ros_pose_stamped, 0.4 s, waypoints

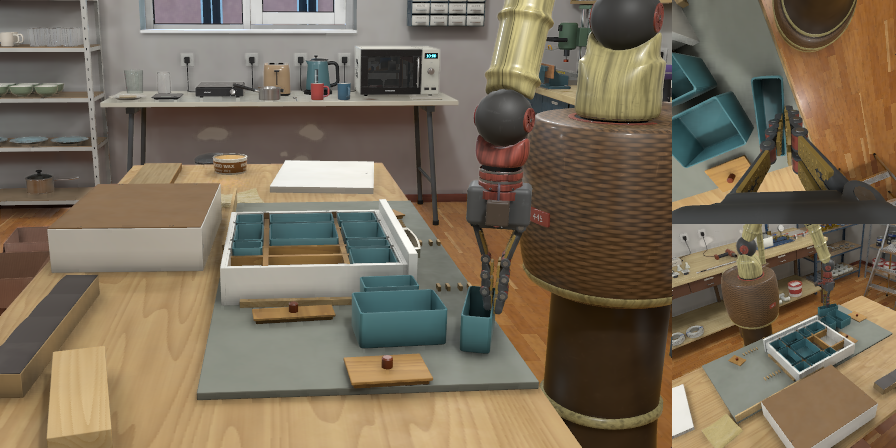R 475 257 80, -1 0 -100, -79 61 0, 2. Base. Camera 1141 1201 509, -38 -89 -27, -92 39 0
pose: {position: {x: 0.4754, y: 0.2569, z: 0.0802}, orientation: {x: 0.443, y: -0.897, z: 0.000, w: 0.004}}
gripper: {position: 0.0021}
base: {forward: 0.0000, left: 0.0000, turn_left: 0.000}

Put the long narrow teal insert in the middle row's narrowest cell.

pose: {position: {x: 0.4829, y: 0.2395, z: 0.1526}, orientation: {x: 0.395, y: -0.919, z: -0.001, w: 0.001}}
gripper: {position: 0.0001}
base: {forward: 0.0001, left: 0.0001, turn_left: 0.000}
